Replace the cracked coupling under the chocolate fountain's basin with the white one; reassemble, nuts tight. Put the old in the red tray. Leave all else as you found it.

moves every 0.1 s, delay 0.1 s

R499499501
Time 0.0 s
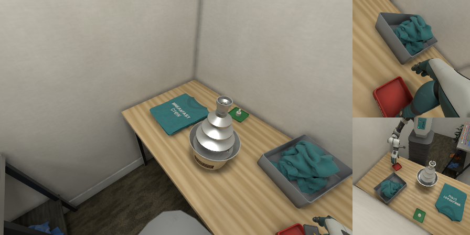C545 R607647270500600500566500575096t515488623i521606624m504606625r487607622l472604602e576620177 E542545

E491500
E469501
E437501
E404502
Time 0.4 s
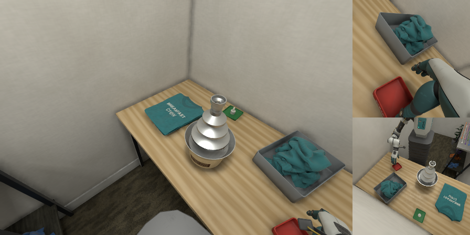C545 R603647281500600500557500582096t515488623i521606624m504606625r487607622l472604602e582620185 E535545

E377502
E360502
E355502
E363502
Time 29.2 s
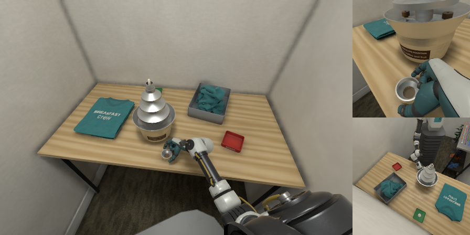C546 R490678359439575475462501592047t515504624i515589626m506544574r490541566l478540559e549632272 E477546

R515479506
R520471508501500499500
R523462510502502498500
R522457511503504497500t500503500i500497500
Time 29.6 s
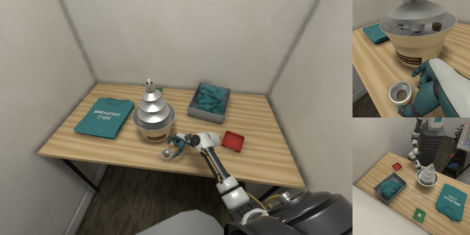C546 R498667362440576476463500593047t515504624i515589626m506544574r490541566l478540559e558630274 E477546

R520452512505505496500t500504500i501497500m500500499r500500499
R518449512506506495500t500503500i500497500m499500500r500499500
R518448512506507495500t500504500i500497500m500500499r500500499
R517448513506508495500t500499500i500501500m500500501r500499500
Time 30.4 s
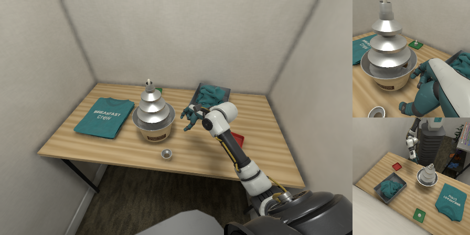C546 R511630374447585497480491598040t515510624i515584626m506544574r490540566l478540559e571624282 E477546

R488455530496512499500i500501500
R484457531495512499500
R479459530496512501500
R473462527497512502500
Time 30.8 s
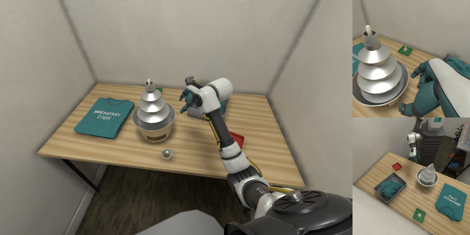C546 R507612387448585502497496600042t515508624i515586626m506544575r490540566l478540559e556621297 E477546

R466467523498511505500
R460471520499510507500
R459476516500509507500
R460478514501509507500
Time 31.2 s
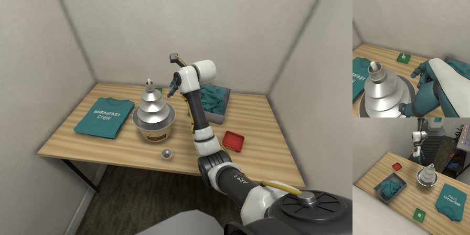C546 R491599397441581508513500599042t515508624i515586626m506544575r490540566l478540559e527612308 E477546

R469483510501507506500
R479488507501505504500
R490493503
R496496500500501501500
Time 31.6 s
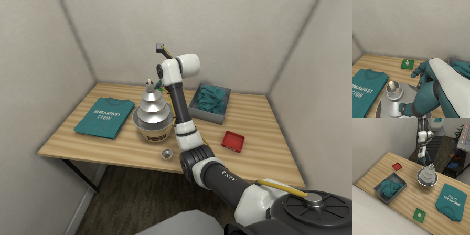C546 R482594401438577513521500598042t515508624i515586626m506544575r490540566l478540559e518608309 E477546

hold
hold
hold
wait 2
R500498497
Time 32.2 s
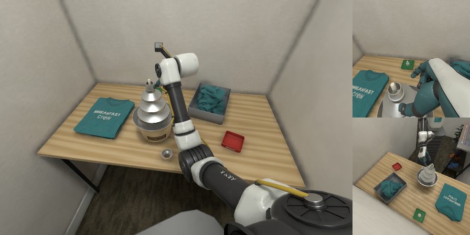C546 R481594401437577513521500598042t515508624i515586626m506544575r490540566l478540559e517608309 E477546

hold
hold
hold
R496503499
R492508500
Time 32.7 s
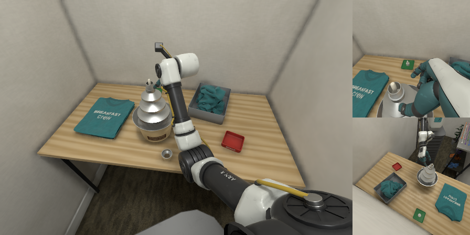C546 R481594401437577513521500598042t515508624i515586626m506544575r490540566l478540559e517609309 E477546

R486514501
R483517502
R483519502
R485516502t500503500i500497500
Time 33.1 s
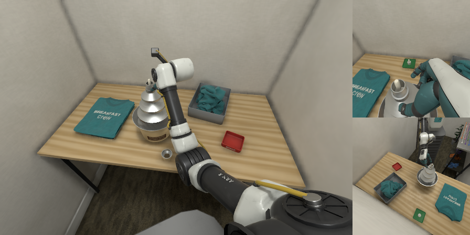C546 R477599402437577513521500598042t515508624i515586626m506544575r490540566l478540559e514609307 E477546

R489511501t500505500i500495500m500500499r500500499
R493506500t500503500i500497500
R497502499t500507500i500494500
Rt500499500i500501500
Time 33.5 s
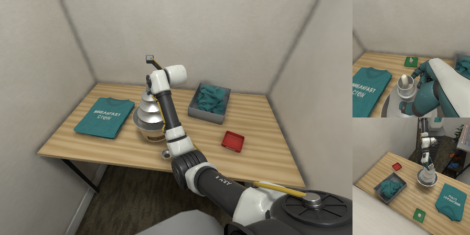C546 R472605403437577513521500598037t515511624i515582626m506544574r490540566l478540559e512610304 E477546

Rt500499500i500501500m500500501
Rt500504500i500494500
Rt500511500i500488500
Rt500512500i500488500
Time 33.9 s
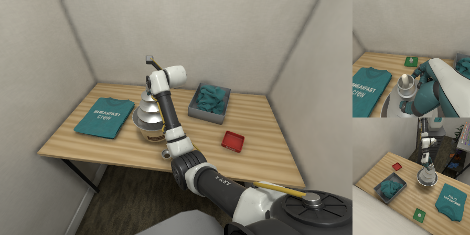C546 R472605403437577513521500598028t515516625i515576626m506543575r490540566l478540559e512610304 E477546

Rt500504499i500496499m500500499
Rt501509498i502490497m500500497r500500498l501500499
Rt501517496i502482495r500500497l501500497
Rt502520495i503480495m500500497
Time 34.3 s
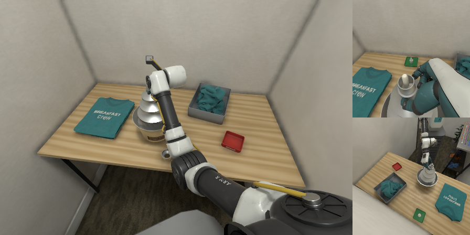C546 R472605403437577513521500598025t515519624i515573625m506544573r490540565l479540558e512610304 E477546

R499493498t501522495i502480495m500500497r500500497
R499488498t502522495i503479495m500500497r500500497l500500498
R499485498m500500497l500500498
R500486499m500500497r500500497l500501498
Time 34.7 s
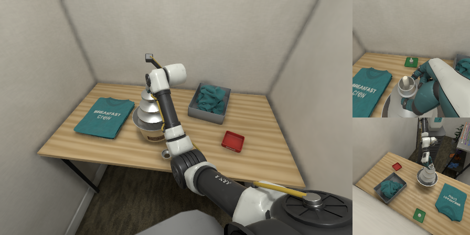C546 R472602403437577513521500598023t515520624i516572625m506544569r490540561l479540555e511609305 E477546

R500490499
Rm500500497r500501497l500501498
hold
Rm500500497l500501498
Rm500501498r499501499l500501498
